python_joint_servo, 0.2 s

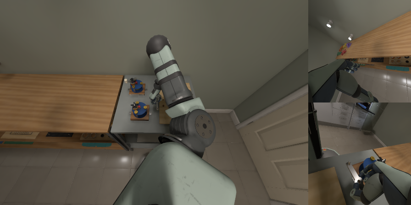R joints 116 29 -44 95 -59 -34 -77, 324 -413 122, -35 -3 -94, 44 88 -19, 8, tips 14 24 90, 15 53 92, 5 37 56, -8 35 50. L joints 151 49 52 106 68 -10 -37, 511 276 422, 0 0 -100, -100 0 0, 81, tips 13 10 103, 18 -89 104, 3 -89 105, -11 -90 102. Torso joints 812. Base. Head -54 55. Camera 97 -59 734, 33 -46 -82, -81 -59 0
right.servo_j([2.032, 0.511, -0.773, 1.651, -1.036, -0.593, -1.350])
right.gripper.move(0.008)
right.move_thumb(0.014, 0.024, 0.090)
right.move_index(0.015, 0.053, 0.092)
right.move_middle(0.005, 0.037, 0.056)
right.move_ring(-0.008, 0.035, 0.050)
left.servo_j([2.634, 0.859, 0.913, 1.846, 1.179, -0.169, -0.640])
left.gripper.move(0.081)
left.move_thumb(0.013, 0.010, 0.103)
left.move_index(0.018, -0.089, 0.104)
left.move_middle(0.003, -0.089, 0.105)
left.move_ring(-0.011, -0.090, 0.102)
torso.move(0.812)
base.move(0.000, 0.000, 0.000)
head.move(-0.945, 0.961)

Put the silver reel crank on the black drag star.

right.servo_j([2.144, 0.455, -0.722, 1.773, -0.962, -0.440, -1.128])
right.gripper.move(0.006)
right.move_thumb(0.014, 0.026, 0.090)
right.move_index(0.015, 0.051, 0.091)
right.move_middle(0.005, 0.037, 0.057)
